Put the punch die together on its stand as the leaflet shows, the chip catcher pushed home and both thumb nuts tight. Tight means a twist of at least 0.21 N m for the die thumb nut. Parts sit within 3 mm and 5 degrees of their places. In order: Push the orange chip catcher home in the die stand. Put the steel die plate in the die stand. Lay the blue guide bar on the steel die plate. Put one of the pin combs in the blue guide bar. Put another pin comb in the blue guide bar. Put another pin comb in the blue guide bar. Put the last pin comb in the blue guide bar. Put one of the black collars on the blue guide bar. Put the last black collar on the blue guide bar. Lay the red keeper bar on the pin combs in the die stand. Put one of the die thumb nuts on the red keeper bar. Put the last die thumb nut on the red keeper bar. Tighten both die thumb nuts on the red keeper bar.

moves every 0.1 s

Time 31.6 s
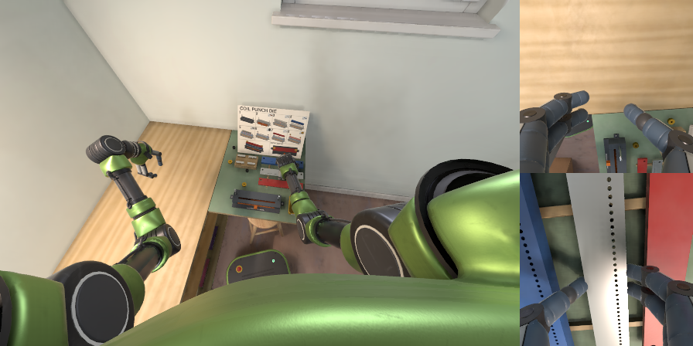C561 R533737380500600500486500401039t500471645i512528646m488528646e546658280 L384673348500600500531500595040t500529645i512472647m488471646e421653265 E488560

R480464477
R470463464500501500500
R463465457
R459468453
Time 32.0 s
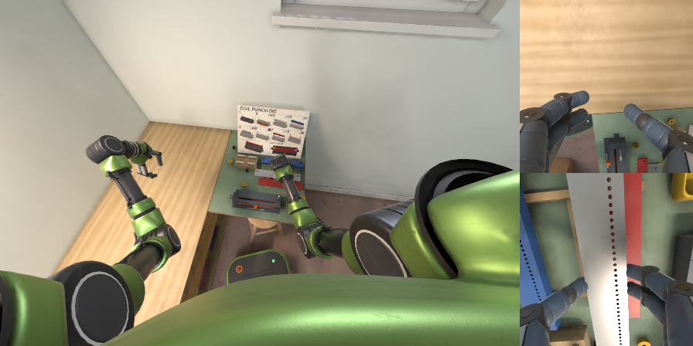C561 R524726369500600500486500401039t500471645i512528646m488528646e547661271 L384673348500600500531500595040t500529645i512472647m488471646e421653265 E488560

R458470452499500500500
R458471451
R458471451
R458472450
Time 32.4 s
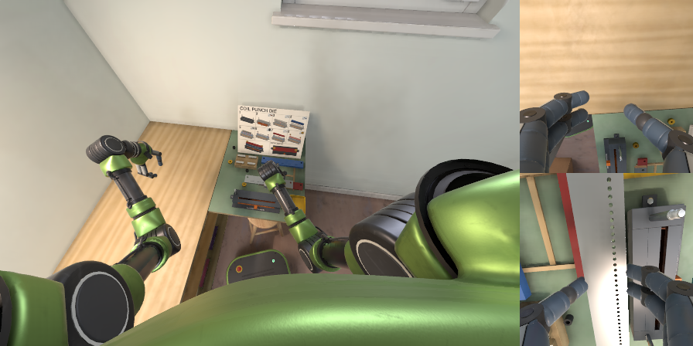C561 R511718354500600499486500401039t500471645i512528646m488528646e548662261 L384673349500600500531500595040t500529645i512472647m488471646e421653265 E488560

R458473451498500501500
R460476453
R464482457
R474495469
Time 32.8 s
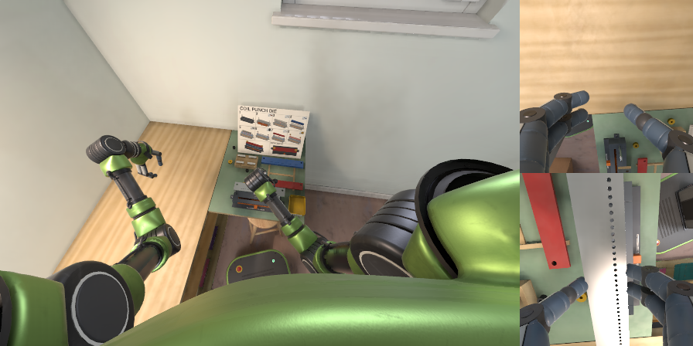C560 R498711340500600498486498401039t500471645i512528646m488528646e550662256 L384673349500600500531500595040t500529645i512472647m488471646e421653266 E488560

R486507482
R494510492
hold
R500501499
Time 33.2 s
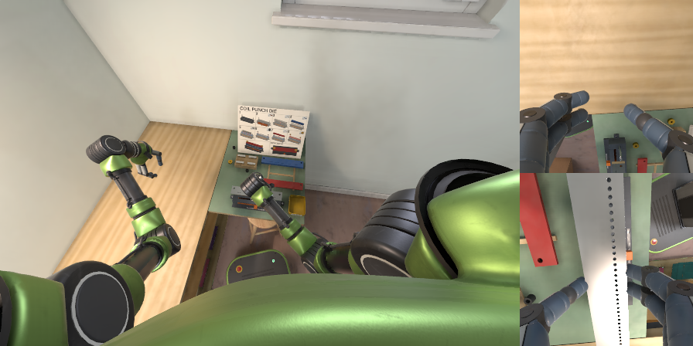C561 R496714337500600498486498401039t500471645i512528646m488528646e550662255 L384673349500600500531500595040t500529645i512472647m488471646e421653266 E488560

hold
R501498499
hold
R501498499
R501501500501501500500
R501503501502501499500
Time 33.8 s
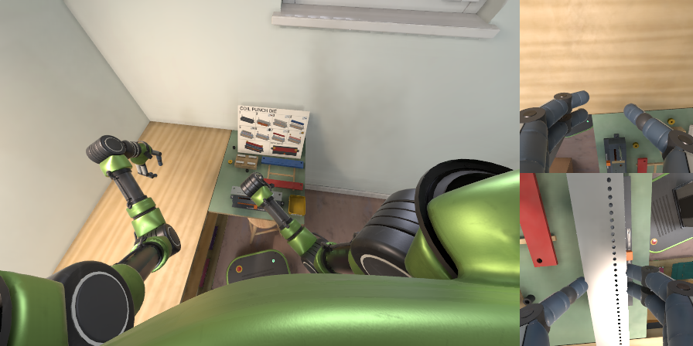C560 R496715337500600498486498401039t500471645i512528646m488528646e550662255 L384673349500600500531500595040t500529645i512472647m488471646e421653266 E488560

R501505500
R501505500
R501504499
R501504499
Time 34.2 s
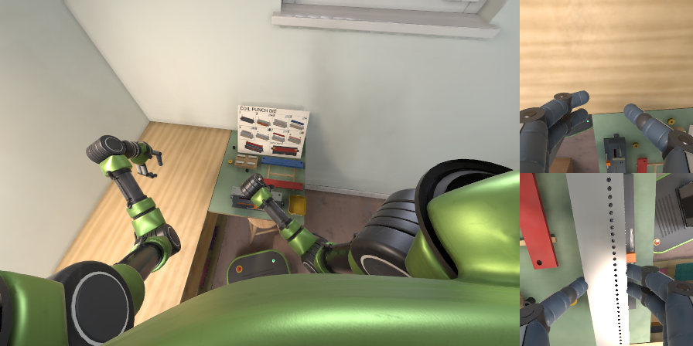C560 R496717338501600499485499401039t500471645i512528646m488528646e550662255 L384673349500600500531500595040t500529645i512472647m488471646e421653266 E488560

hold
hold
hold
hold
R500504499
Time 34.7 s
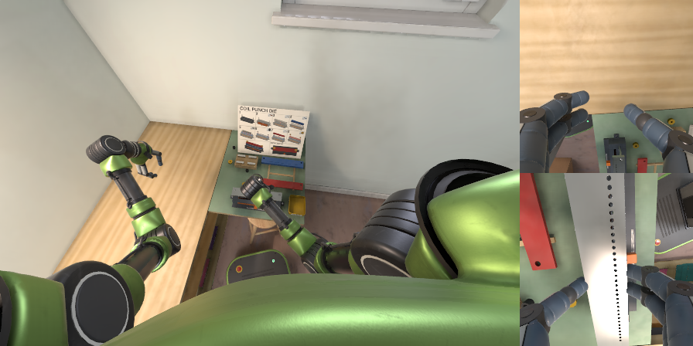C560 R496719338501600499485499401039t500472645i512528646m488528647e550662255 L384673349500600500531500595040t500529645i512472647m488471646e421653266 E488560

R500510499
R500515499
R501517499
R501520498
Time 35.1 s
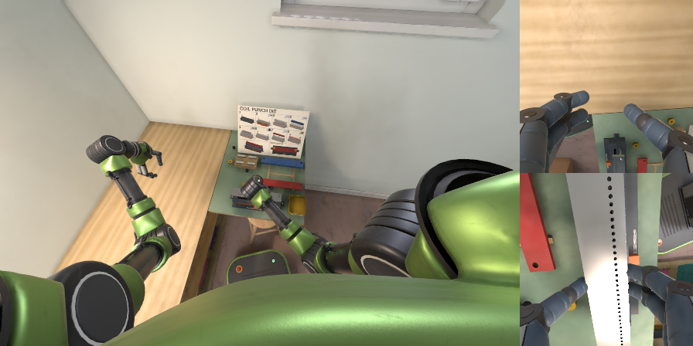C560 R496722338501600500485500401039t500472644i512528647m488528647e550662256 L383673349500600500531500595040t500529645i512472647m488471646e421653266 E488560

R500524498
R500520498
R500517498500500501500
R500513498t500528490m500474491
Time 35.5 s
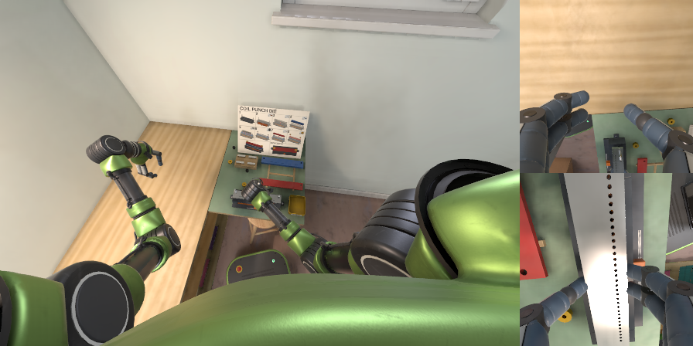C560 R496729338501600500485500401039t500472644i512528646m488528647e549662256 L384673349500600500531500595040t500529645i512472647m488471646e421653266 E488560

hold
hold
hold
hold
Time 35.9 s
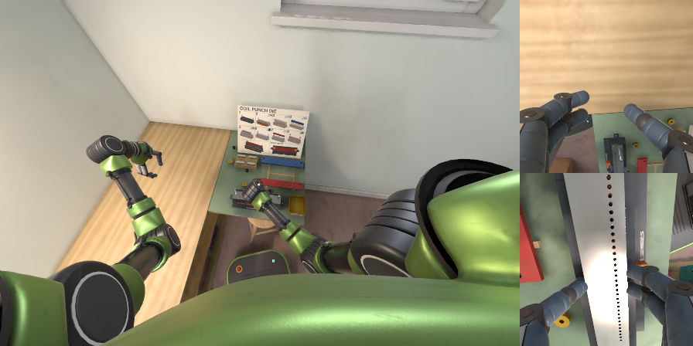C560 R496731338500600499485499401039t500472644i512528647m488528647e549662256 L383673349500600500531500595040t500529645i512472647m488471646e421653266 E488560

hold
R500501498t500522493i500481494m500480494
Rt500508498i500493498m500493498
Rt500499500i500501500m500501500
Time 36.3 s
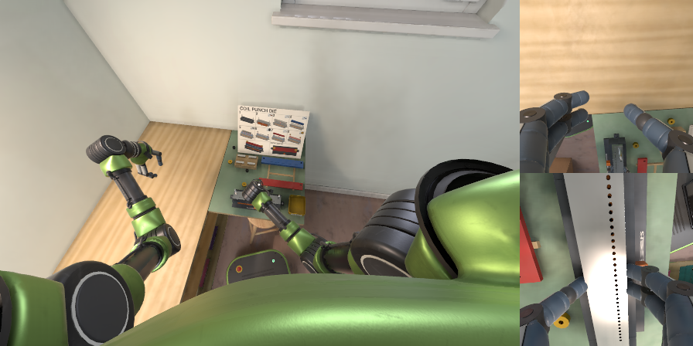C560 R496731338500600499485499401040t500471645i512528646m488528647e549662256 L383673349500600500531500595040t500529645i512472647m488471646e421653266 E488560

R500499499t500498500i500502500m500503500
R500490499t500498500i500503500m500504500
R502480501t500497500i500504500m500504500
R509475510i500504500m500504500
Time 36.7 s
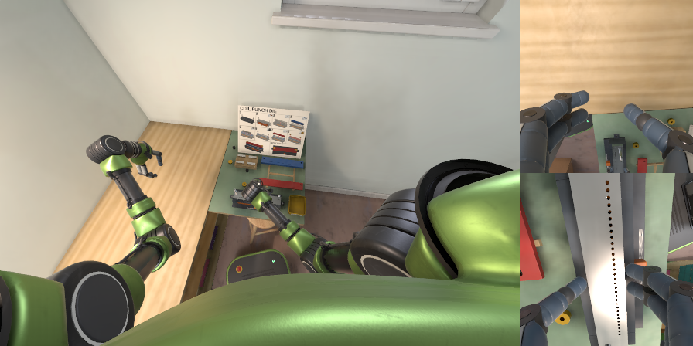C560 R496729338500600499485499401046t500468645i512531647m488532647e550662256 L384673349500600500531500595040t500529645i512472647m488471646e421653266 E488560

R517477523
R527484538
R533491550t500499501
R537496557
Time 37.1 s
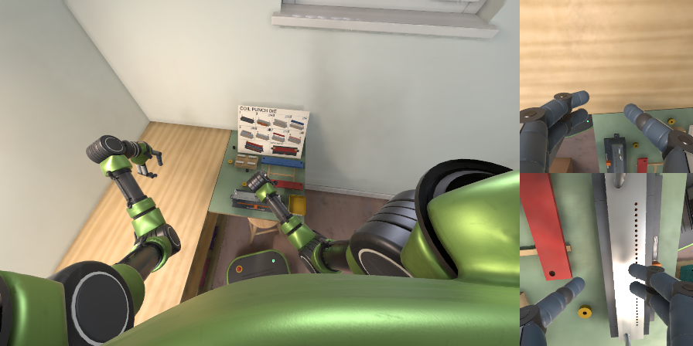C560 R502723348500600499485499401051t500466645i512534646m488534647e548662260 L384673349500600500531500595040t500529645i512472647m488471646e421653266 E488560

R539499560t500499501
R540499560
R540499560
R540499559
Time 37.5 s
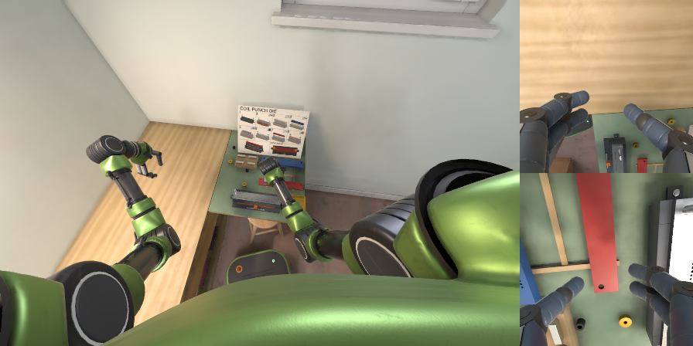C560 R514723367500600498485498401052t500465646i512534646m488534647e545661270 L384673349500600500531500595040t500529645i512472647m488471646e421653266 E488560

R540499560
R540499560502500500500
R540500559
R538502557
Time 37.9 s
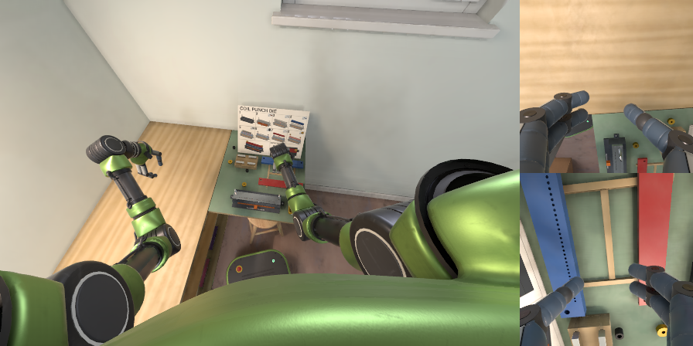C560 R526723386500600499485499401052t500465646i512534646m488534647e544656286 L384673349500600500531500595040t500529645i512472647m488471646e421653265 E488560

R535505552
R525512536501501500500
R515517519
R506515506
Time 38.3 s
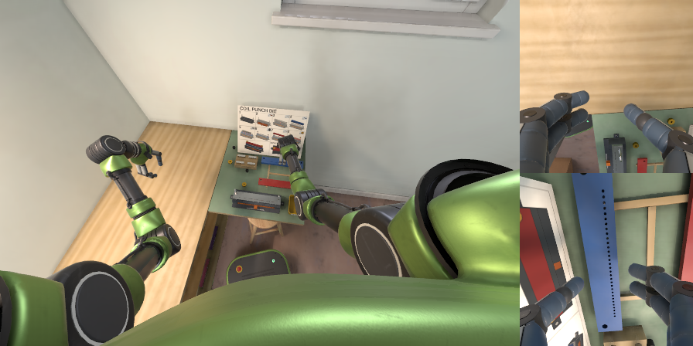C561 R535727400499600499484499401052t500465646i512534646m488534647e545650299 L384673348500600500531500595040t500529645i512472647m488471646e421653265 E488560

hold
hold
hold
hold
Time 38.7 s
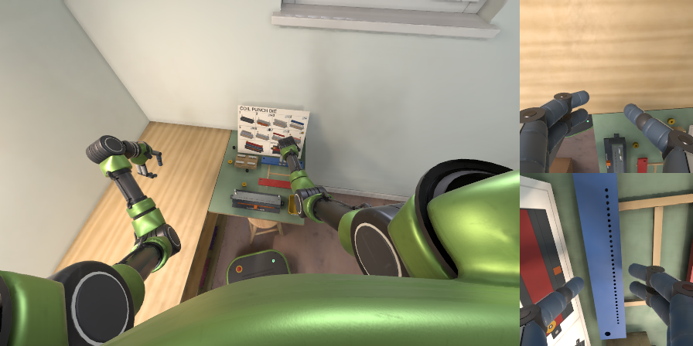C561 R536729400500600500484500401052t500465646i512534646m488534647e545650300 L384673348500600500531500595040t500529645i512472647m488471646e421653265 E488560

hold
R501507500500499500500t500497500i500503500m500503500
R501514500
R502519500i500503500
R501519500
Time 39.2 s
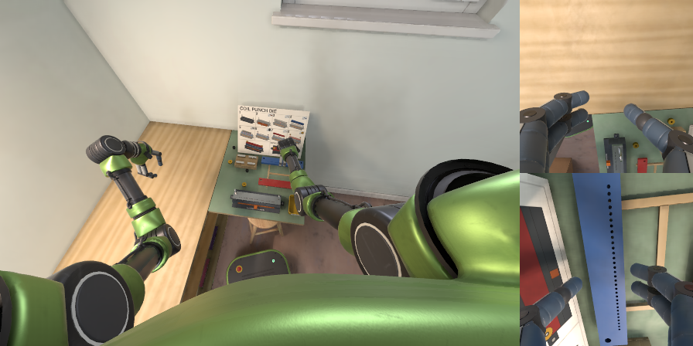C561 R536733401500600500485500401056t500463646i512536646m488536646e545649302 L384673348500600500531500595040t500529645i512472647m488471646e421653265 E488560

R501516499
R501512499
R500507499
hold
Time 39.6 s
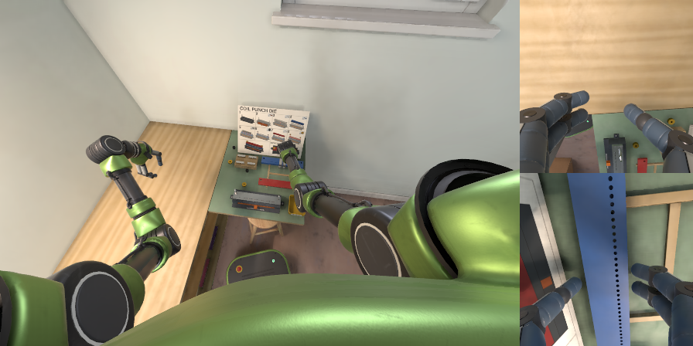C561 R536737401500600500485500401057t500462646i512537646m488537646e544647304 L384673348500600500531500595040t500529645i512472647m488471646e421653265 E488560

R500501498
hold
hold
Rt500509500i500492500m500492500
Rt500512500i500488500m500488500
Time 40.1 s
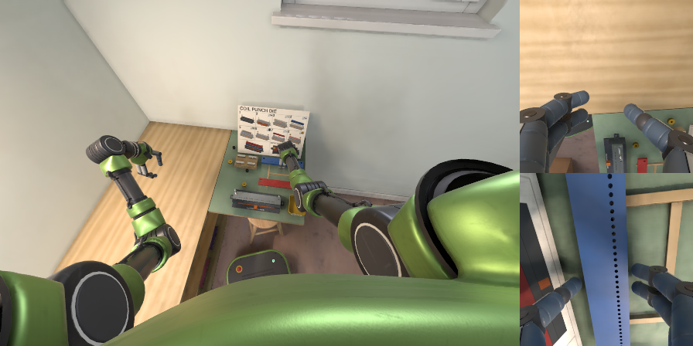C561 R536738401500600500485500401055t500464646i512536646m488536647e544647304 L384673348500600500531500595040t500529645i512472647m488471646e421653265 E488560

Rt500512500i500488500m500488500
Rt500504499i500498500m500498500
R501499499t500514495i500490497m500490497
R501497499t500525490i500481494m500482494
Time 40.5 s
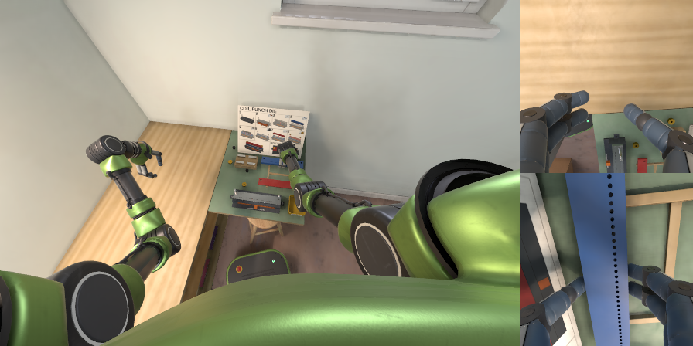C561 R536738401500600500485500401041t500471645i512529647m488529647e544647304 L384673348500600500531500595040t500529645i512472647m488471646e421653265 E488560

R501488499t500530487i500477492m500477492
R499476496
R491467485t500529488i500475492m500475492
R481465470i500474492
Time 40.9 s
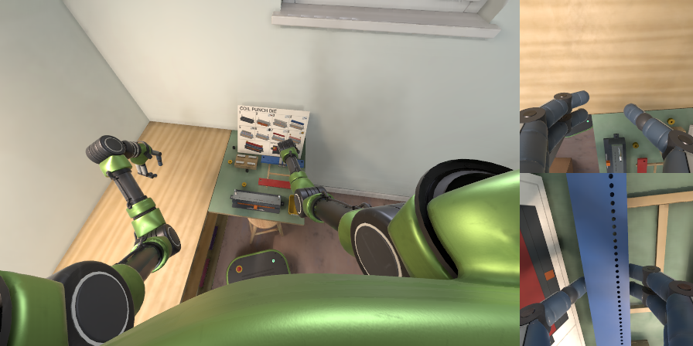C561 R535732398500600500485500401039t500473644i512529646m488529646e545650299 L384673348500600500531500595040t500529645i512472647m488471646e421653265 E488560

R472467454
R467470446
R464473442499500500500
R463475441
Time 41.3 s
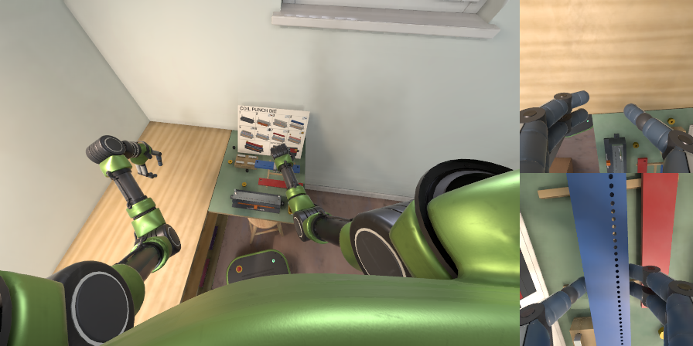C561 R524723382500600500485500401039t500473644i512529646m488529646e544657283 L384673348500600500531500595040t500529645i512472647m488471646e421653265 E488560

R462476441
R462476441499500500500
R462477441
R463477441
